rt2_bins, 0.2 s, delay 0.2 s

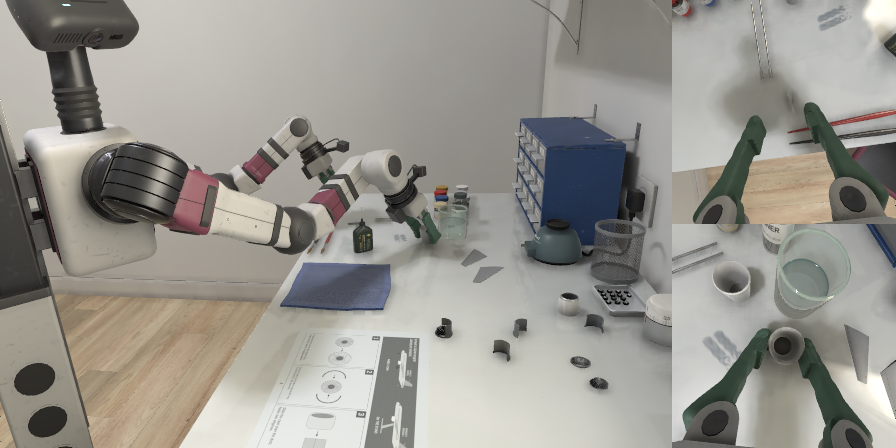R 679 -136 30, 57 0 -82, 0 -100 0, 33. L 627 118 69, 36 -33 -87, -67 -74 0, 50. Camera -71 -923 443, 51 79 -33, 83 -56 -6

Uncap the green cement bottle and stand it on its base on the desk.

0 124 126 126 128 128 128 172 128 128 128 128 128 128 127
